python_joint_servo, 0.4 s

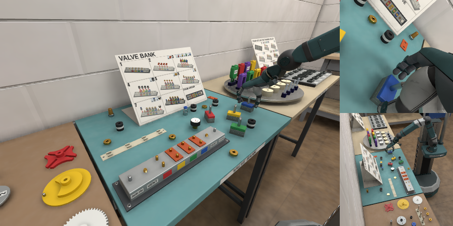R joints 90 17 108 18 -8, 66 -557 39, -8 0 -100, 11 -99 0, 62, tips 15 9 124, 21 85 126, 4 85 125. Torso joints 472. Base. Camera 746 -176 360, -47 -74 -47, -84 54 -2
arm.servo_j([1.578, 0.288, 1.890, 0.317, -0.142])
arm.gripper.move(0.062)
arm.move_thumb(0.015, 0.009, 0.124)
arm.move_index(0.021, 0.085, 0.126)
arm.move_middle(0.004, 0.085, 0.125)
torso.move(0.472)
base.move(0.000, 0.000, 0.000)

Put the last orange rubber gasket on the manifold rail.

arm.servo_j([1.578, 0.227, 1.820, 0.449, -0.142])
arm.move_middle(0.004, 0.086, 0.125)
